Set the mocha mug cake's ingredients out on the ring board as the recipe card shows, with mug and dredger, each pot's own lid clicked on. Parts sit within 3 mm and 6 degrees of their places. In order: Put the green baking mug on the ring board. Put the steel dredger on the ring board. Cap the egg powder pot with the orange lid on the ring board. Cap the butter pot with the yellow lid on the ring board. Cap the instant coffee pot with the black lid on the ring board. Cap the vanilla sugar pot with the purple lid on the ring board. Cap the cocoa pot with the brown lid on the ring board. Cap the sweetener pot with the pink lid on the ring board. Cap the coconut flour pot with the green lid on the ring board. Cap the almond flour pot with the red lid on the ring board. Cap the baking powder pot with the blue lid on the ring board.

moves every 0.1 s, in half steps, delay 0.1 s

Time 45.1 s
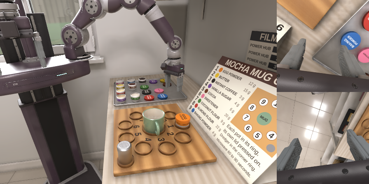C524 R417535359500600500579500561094e363443387 L540591453502600501438500578068e490484454

L498498609504488497500
L499498607503490499497
L499498607501490498500
L499498607501490498500
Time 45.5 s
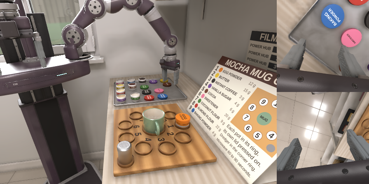C524 R417535359500600500579500561094e363443387 L540591476503600502431500573065e490486467

L499498607503490499500
L499498607503490499500
L499498607504490497500
L499500607504492497500
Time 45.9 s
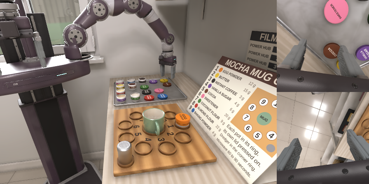C524 R417535359500600500579500561094e363443387 L540590500503600503426501567065e488490480

L500498608503494499500
L500504606503494499500
L498514600503494499500
L497526575503496499500
